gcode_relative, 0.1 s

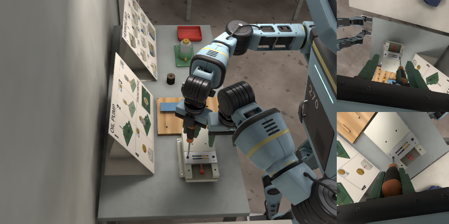R 524 24 221, 1 0 -100, -85 52 -1, 29. L 452 164 347, 0 -9 -100, 100 0 0, 60. Base. Camera 667 791 1193, -5 -66 -75, -100 5 3

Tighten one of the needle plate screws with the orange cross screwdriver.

T1 G91 G1 X-1.4 Y1.3 Z0.0 A-0.1 B-0.2 C-12.0 S0.0
